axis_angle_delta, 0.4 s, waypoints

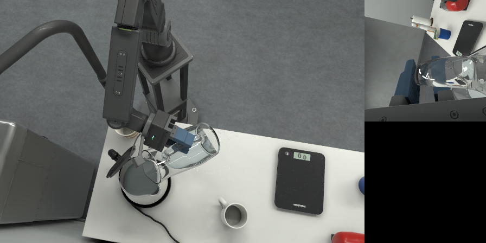R 382 -150 352, 84 52 -15, 13 -45 -88, 20. Camera 511 -259 1140, -22 16 -96, 58 81 0

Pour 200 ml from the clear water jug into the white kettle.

position: 0.0 -0.3 0.4; rotation: 0.91 -0.28 -0.30 1.7; gripper: 0.0
